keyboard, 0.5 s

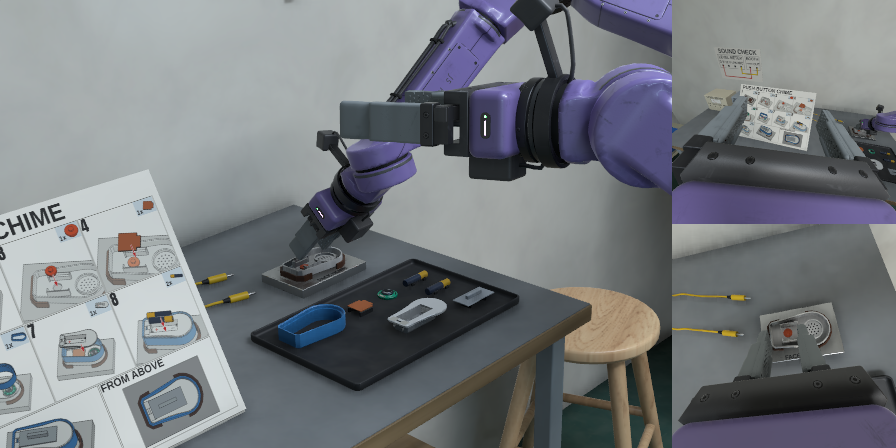R -61 618 1465, -48 73 48, 71 0 71, 36. L 32 259 876, -85 8 52, 53 17 83, 94. Base. Camera 684, -2 37 93, 100 4 0

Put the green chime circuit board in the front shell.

R> d48 f9 s71 k7 l6
